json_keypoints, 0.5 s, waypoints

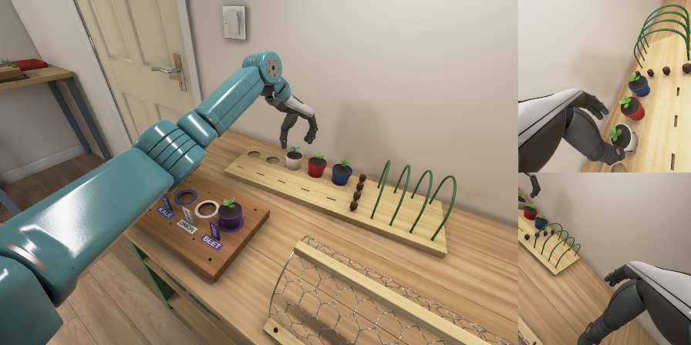R 502 -308 239, 0 0 -100, 100 0 0, 96, tips 15 -12 123, 21 106 124, 4 106 125. L 743 198 110, -1 0 -100, -79 61 0, 64, tips 15 -7 125, 23 -86 125, 6 -87 125. Base. Head 27 37. Camera 206 40 418, 70 37 -61, 46 -89 0
{"right": {"points": [502.3, -308.0, 358.8, 444.3, -308.4, 238.8, 560.3, -308.2, 238.8], "thumb": [15.0, -12.0, 123.1], "index": [21.2, 105.6, 124.2], "middle": [4.0, 106.3, 125.3]}, "left": {"points": [743.4, 198.5, 229.6, 709.0, 223.9, 109.8, 776.0, 172.6, 109.4], "thumb": [15.1, -7.1, 124.5], "index": [23.5, -86.3, 125.3], "middle": [6.2, -86.6, 125.4]}, "base": [0.0, 0.0, 0.000], "head": [0.479, 0.653]}

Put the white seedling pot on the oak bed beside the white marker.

{"right": {"points": [502.2, -308.2, 358.8, 444.2, -308.4, 238.8, 560.2, -308.3, 238.8]}, "left": {"points": [743.5, 199.5, 175.7, 709.6, 224.9, 55.8, 776.5, 173.8, 55.6], "thumb": [15.1, -7.2, 124.5], "index": [23.4, -86.3, 125.3], "middle": [6.1, -86.8, 125.4]}, "head": [0.477, 0.655]}
